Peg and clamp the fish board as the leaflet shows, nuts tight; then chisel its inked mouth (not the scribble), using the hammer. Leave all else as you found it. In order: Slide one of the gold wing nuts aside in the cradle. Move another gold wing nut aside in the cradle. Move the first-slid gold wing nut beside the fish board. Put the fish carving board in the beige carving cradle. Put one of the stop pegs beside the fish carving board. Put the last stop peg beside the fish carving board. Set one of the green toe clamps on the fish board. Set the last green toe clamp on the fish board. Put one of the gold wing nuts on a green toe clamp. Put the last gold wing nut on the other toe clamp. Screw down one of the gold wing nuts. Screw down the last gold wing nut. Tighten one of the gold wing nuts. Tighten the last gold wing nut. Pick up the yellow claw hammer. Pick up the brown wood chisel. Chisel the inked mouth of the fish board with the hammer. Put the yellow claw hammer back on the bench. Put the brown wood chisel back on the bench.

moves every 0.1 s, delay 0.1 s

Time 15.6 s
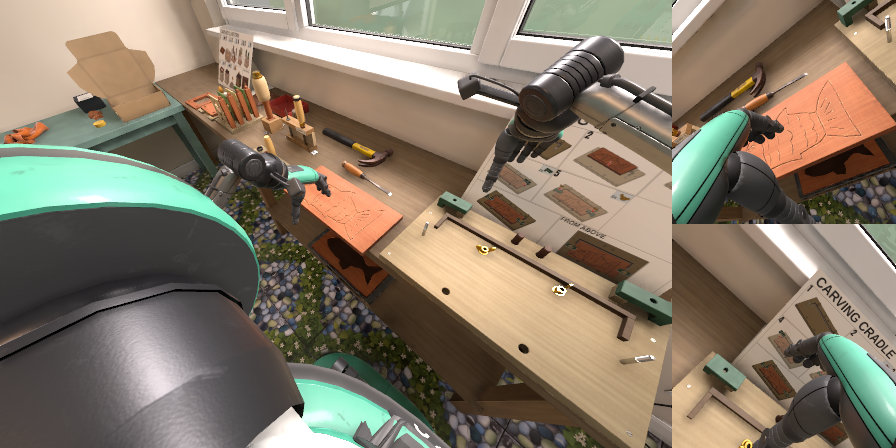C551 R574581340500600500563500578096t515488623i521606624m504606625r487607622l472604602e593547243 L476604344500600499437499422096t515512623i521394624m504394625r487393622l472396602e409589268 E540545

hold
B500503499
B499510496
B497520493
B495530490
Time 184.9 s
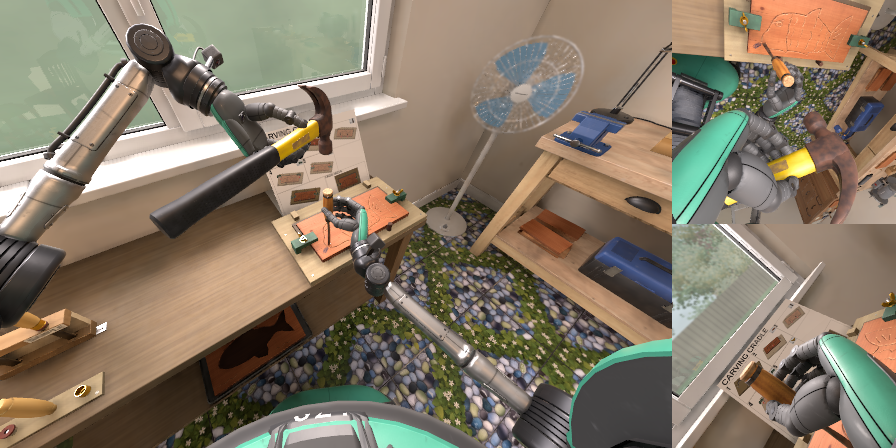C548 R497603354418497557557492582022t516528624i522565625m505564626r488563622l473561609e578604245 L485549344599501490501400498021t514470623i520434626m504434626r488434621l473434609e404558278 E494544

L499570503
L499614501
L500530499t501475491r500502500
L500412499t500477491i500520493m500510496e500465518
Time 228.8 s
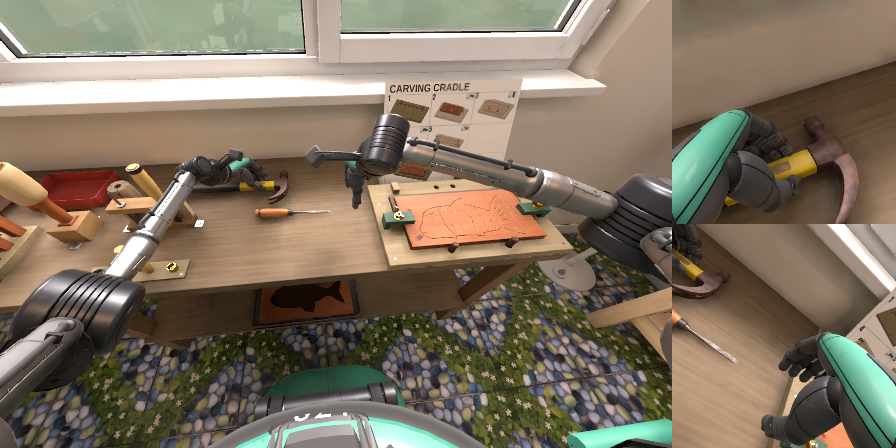C553 R512596343500600500487500599055t515512625i521582625m504582625r487582622l473584609e596553289 L444628382548587511509507401021t516470623i521434626m504434626r487436623l472437609e420579269 E494544

hold
L501502499t500487496i500508498m500503499r500502499l501500500
Lt500501500i500501500m500501500r500501500l499500500
Li500499500m500499500r500499500l500499500
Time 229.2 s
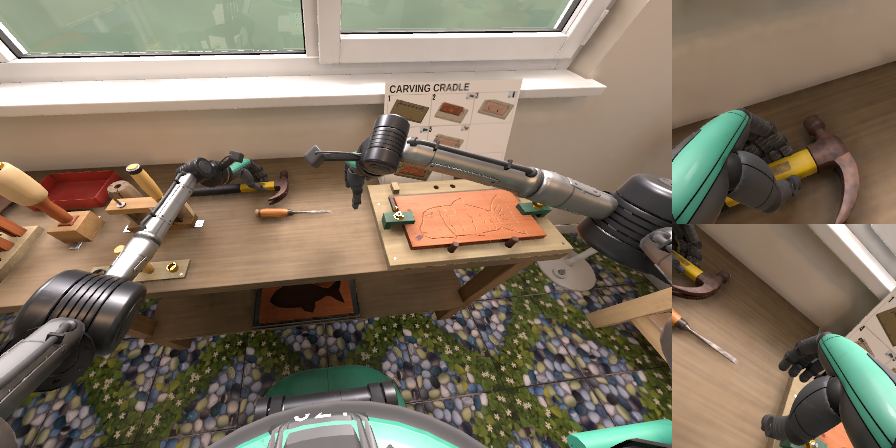C553 R512596343500600500487500599055t515512625i521582625m504582625r487582622l473584609e596553289 L444628382548587511509508401022t515471624i521434626m504434626r488436622l473436609e421580269 E494544

Lt500501500i500498500m500498500r500498500l500498500
Lt500501500i500498500m500497500r500497500l500497500
Lt500502500i500497500m500497500r500496501l500497500
Lt500508500i500492500m500492499r500490500l500489500
Lr500490500l500489500
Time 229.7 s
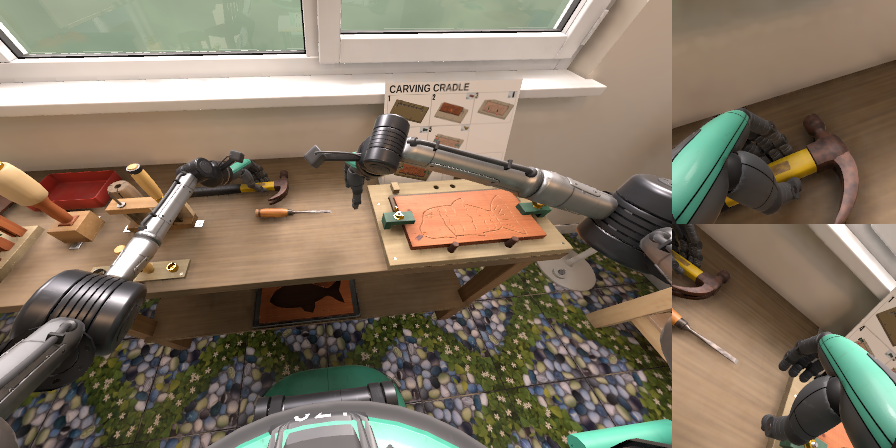C553 R512596343500600500487500599055t515512625i521582625m504582625r487582622l473584609e596554289 L444628382548587511509508401027t515473624i521431626m504432626r488434621l472434609e421580269 E494544

Li500496499r500490500
Lr500491500
Lt500501501r499492500
hold
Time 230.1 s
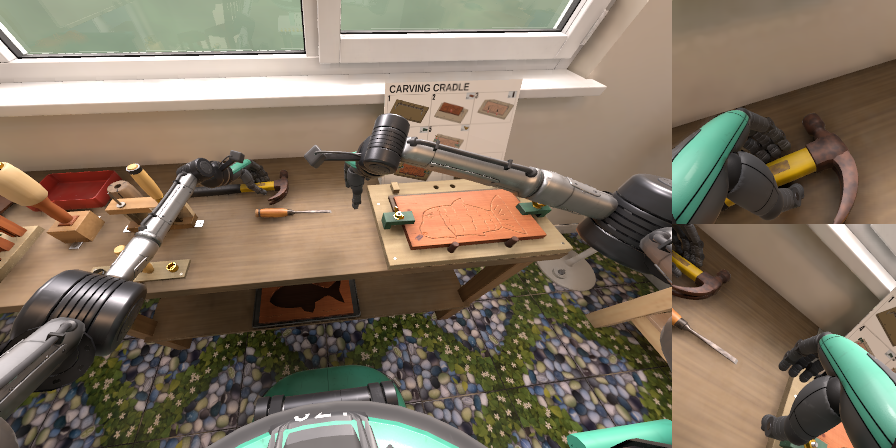C553 R512596343500600500487500599055t515512625i521582625m504582625r487582622l473584609e596553289 L444628382548587511509507401041t515481624i521424625m504424625r488423621l472423609e421580269 E494544

Li500500501r499498500
Lr499500500
Lr500501500
Lr500502501
Lr500503501
Lr500504501
L500499500t500502500i500498500m500498500r500502500l500497500
L500489500t500507500i500494500m500494500r500497500l501495500
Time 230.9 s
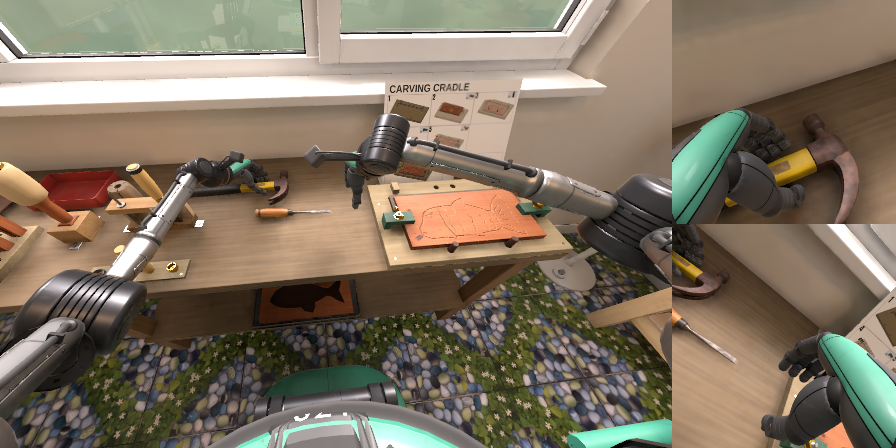C553 R512596343500600500487500599055t515512625i521582625m504582625r487582622l473584609e596553289 L444628382548587511509508401042t515482625i521424626m504424625r487421622l472423609e421580269 E494544

L500477499r500495499l501495500
L501469495500500502500r500496500l500496500
L503469489499500506500r500499500e483498492
L506471480497499511500
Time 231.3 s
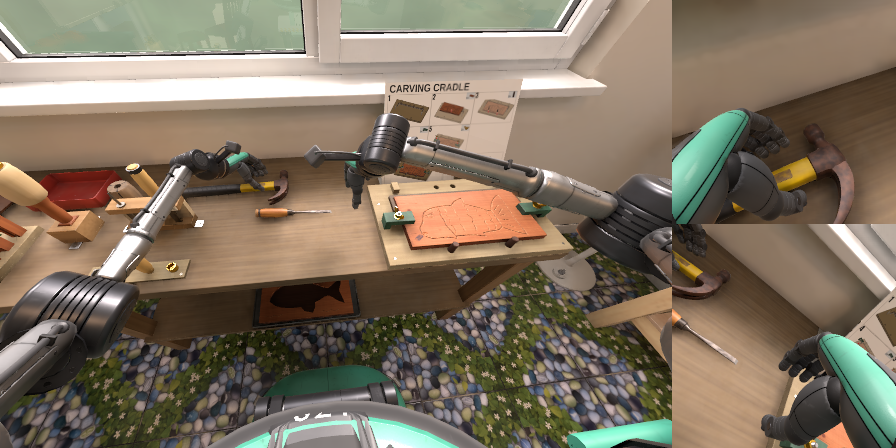C553 R512596343500600500487500599055t515512625i521582625m504582625r487582622l473584609e596553289 L444622382547587511509507401053t515487625i521419626m504419625r487418622l473417609e418579268 E494544

L508473473496498514500
L509473469495498516500
L510473468495498517500
L510473469495498517500
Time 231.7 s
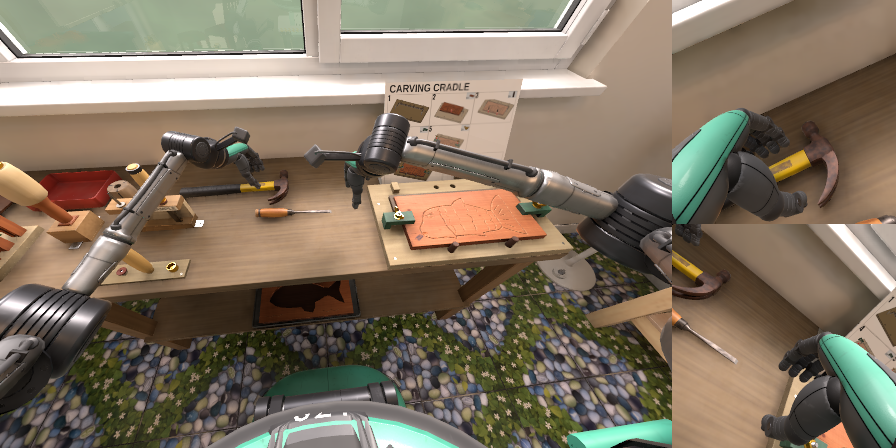C553 R512596343500600500487500599055t515512625i521582625m504582625r487582622l473584609e596553289 L446609371529595507510505401055t515488625i521419626m504418625r487417622l472416609e410579263 E494544

L510475470495498517500
L508478475496499515500
L506484480496499511500
L504491489497500506500
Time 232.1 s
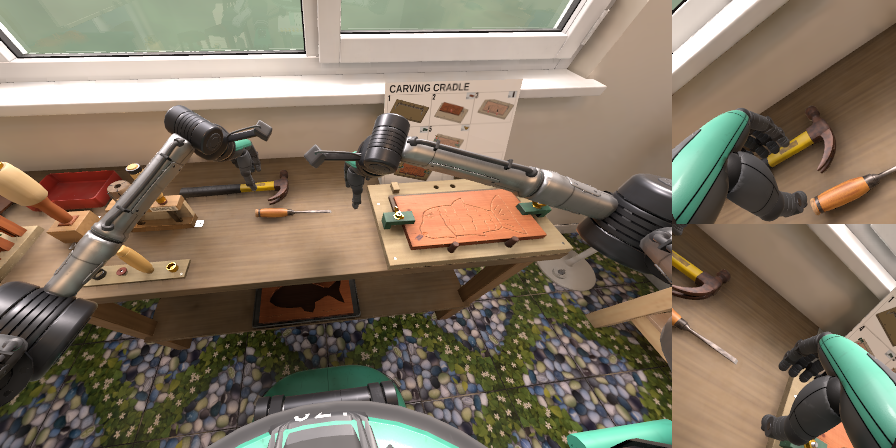C553 R512596343500600500487500599055t515512625i521582625m504582625r487582622l473584609e596553289 L449600360508600503513502401055t515488625i521419626m504418625r487417622l472416609e408577263 E494544

hold
hold
L500499500
L500499500500500500500
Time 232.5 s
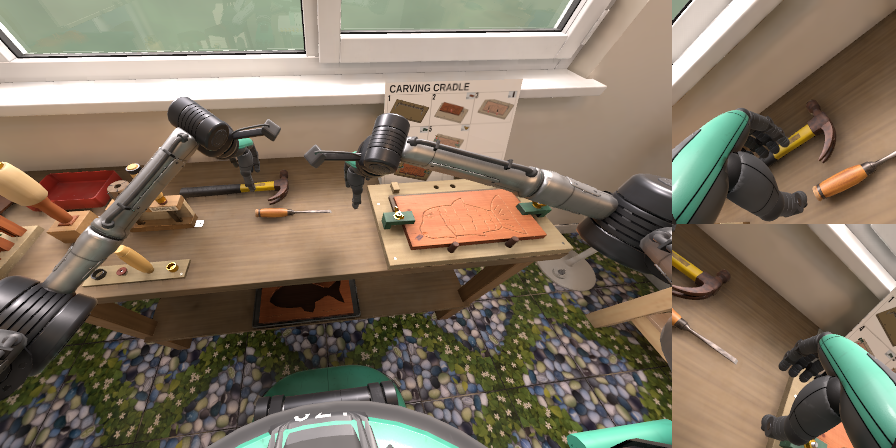C553 R512596343500600500487500599055t515512625i521582625m504582625r487582622l473584609e596553289 L450597356500600500513500401055t515488625i521419626m504418625r487417622l472416609e408576264 E494544

hold
hold
hold
hold
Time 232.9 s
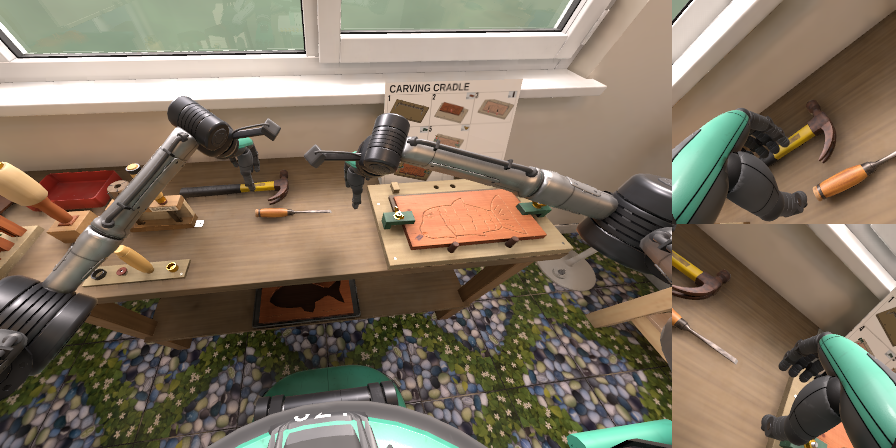C553 R512596343500600500487500599055t515512625i521582625m504582625r487582622l473584609e596553289 L450597356500600500513500401055t515488625i521419626m504418625r487417622l472416609e408576264 E494544

hold
hold
hold
hold
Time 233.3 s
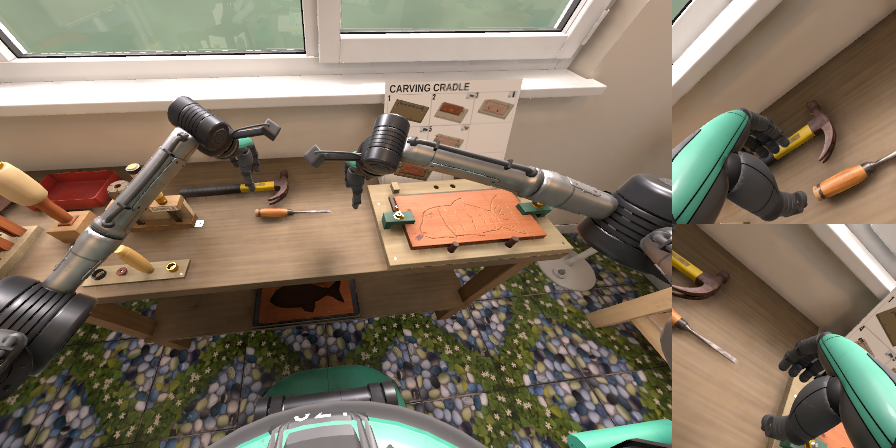C553 R512596343500600500487500599055t515512625i521582625m504582625r487582622l473584609e596553289 L450597356500600500513500401055t515488625i521419626m504418625r487417622l472416609e408576264 E494544

done
